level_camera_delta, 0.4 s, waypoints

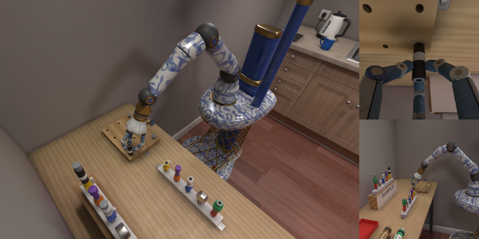R -175 702 509, -32 89 -33, 31 -23 -92, 22, tips 0 -19 147, 16 9 147, -16 9 147. Base. Camera 1587, 5 71 70, 100 -7 0

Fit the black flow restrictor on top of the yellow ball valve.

R500488500500500500481t500517491i478487485m522487486 B500500500
